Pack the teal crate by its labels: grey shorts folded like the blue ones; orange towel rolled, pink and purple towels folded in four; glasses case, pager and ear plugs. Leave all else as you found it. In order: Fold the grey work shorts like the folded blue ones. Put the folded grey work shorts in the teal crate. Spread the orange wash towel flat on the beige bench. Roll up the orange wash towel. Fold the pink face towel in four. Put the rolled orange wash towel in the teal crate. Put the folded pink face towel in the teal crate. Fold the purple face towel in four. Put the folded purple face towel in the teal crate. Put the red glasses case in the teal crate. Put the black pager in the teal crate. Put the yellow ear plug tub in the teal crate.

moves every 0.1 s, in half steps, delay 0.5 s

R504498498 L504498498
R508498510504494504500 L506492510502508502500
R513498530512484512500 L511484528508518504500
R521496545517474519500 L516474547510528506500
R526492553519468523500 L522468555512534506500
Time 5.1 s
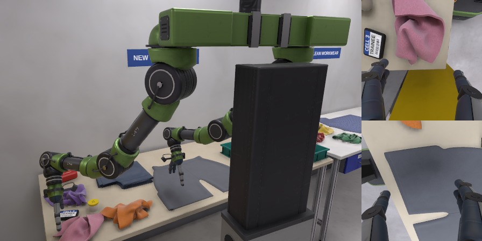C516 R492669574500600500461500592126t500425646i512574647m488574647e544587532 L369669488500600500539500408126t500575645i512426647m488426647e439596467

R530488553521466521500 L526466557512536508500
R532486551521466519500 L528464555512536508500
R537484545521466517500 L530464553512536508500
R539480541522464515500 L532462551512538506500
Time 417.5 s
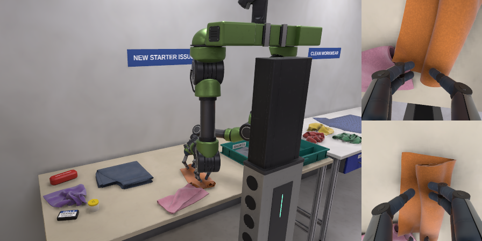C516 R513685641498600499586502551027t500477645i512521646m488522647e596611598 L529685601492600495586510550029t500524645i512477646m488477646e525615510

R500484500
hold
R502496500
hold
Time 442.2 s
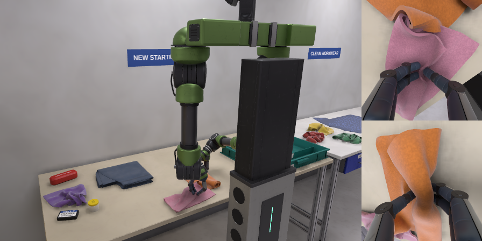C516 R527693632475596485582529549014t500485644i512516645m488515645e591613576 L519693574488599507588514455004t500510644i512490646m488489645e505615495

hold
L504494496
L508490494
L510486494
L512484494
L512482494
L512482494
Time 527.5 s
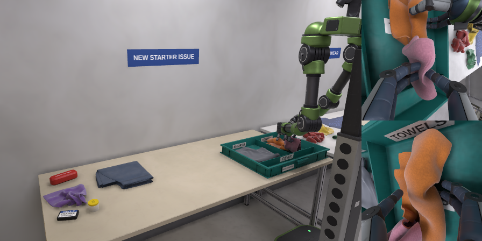C516 R704687762453588489573545551075t500454646i512547647m488545647e762593711 L708667719538577552577443528005t500513644i512490644m488490644e678602605

Rt500518496i500486498m500486498
R498500498502500498500t500517497i500485498m500486498
Rt500514497i500487498m500487498
Rt500511498i500488498m500488498
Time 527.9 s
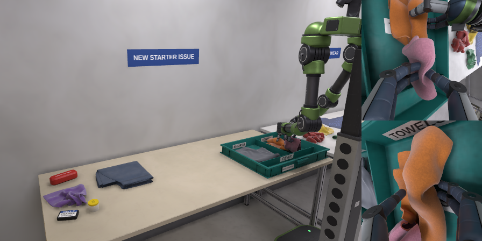C516 R704688762453587489573546550063t500460646i512541647m488539647e761592713 L708667719538577552577443528005t500513644i512490644m488490644e678602605

R500498496502500498500t500509498i500490498m500490498
Rt500508499i500491499m500491499
R500498496500500498500t500507499i500492499m500492499
Rt500507498i500493499m500492499
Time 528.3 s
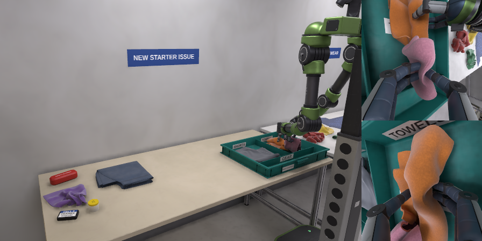C516 R703688762453587489573546551035t500475643i512528645m488527645e761593713 L708667719538577552577443528005t500513644i512490644m488490644e678602605

Rt500508497i500492498m500492498
Rt500509497i500492498m500492498
Rm500492498
Ri500492498
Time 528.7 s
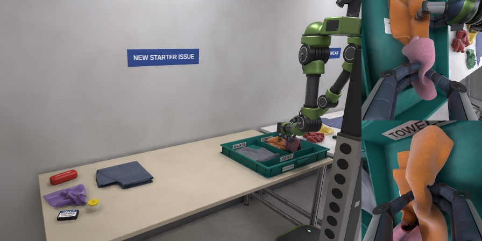C516 R703688762454588490574545551016t500485641i512518644m488517644e761593711 L708667719538577552577443528005t500513644i512490644m488490644e678602605

Rt500509497
Rm500491497
Rt500510497i500492497
hold
Ri500491497
R502498498502502496500t500510496m500490497
R504498500506502488500 L504498500
R506496502509504482500 L506498502
R506496504511504478500 L508498504
R508496502511504476500t500510496i500490497 L508498504
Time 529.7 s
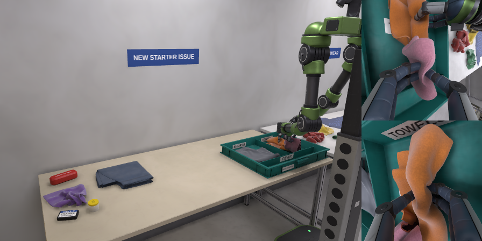C516 R703688762454588489574544551012t500486643i512515645m488515645e761593711 L708667719538577552577443528005t500513644i512490644m488490644e678602605

R508496504511504474500 L508498504
R508496504511504474500 L508498504
R508496504511502474500 L508498504
R510496504511504474500m500489496 L508498504
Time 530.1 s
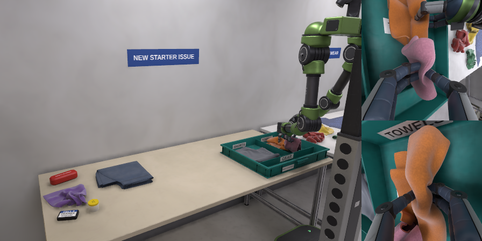C516 R704688762461592493578536551012t500487643i512516645m488515646e762595706 L709667719538577552577443528005t500513644i512490644m488490644e677602605

R508496504511504474500t500510497 L508496504
R510496504511504474500 L510496504
R510496504511502474500 L510498504
R512496504511502474500i500489496 L512498504
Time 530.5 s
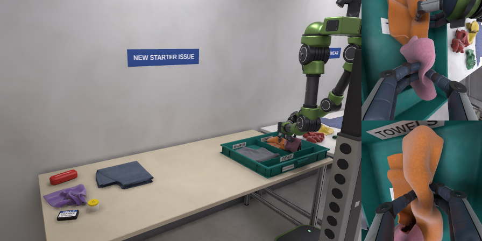C516 R706688763475597499583522551011t500487642i512516646m488515646e761597701 L710667720538577552577443528005t500513644i512490644m488490644e677602606

R512496506511502474500 L512498504
R512498506511502474500 L512498506
R512498506511500474500m500487495 L512498506
R512498506511500474500i500488495 L512500506
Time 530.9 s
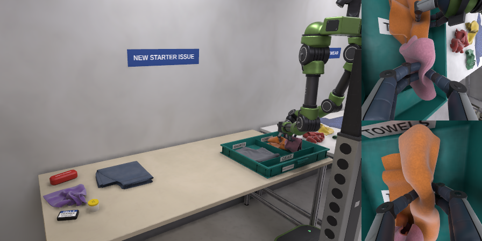C516 R707688764487599504586509551011t500488642i512516646m488516646e761598699 L711666721538577552577443528005t500513644i512490644m488490644e677602607

R512496506511502474500 L512500504
R512496506511502474500 L512500504
R512498506511502474500 L512498504
R512498506511500474500 L512498504
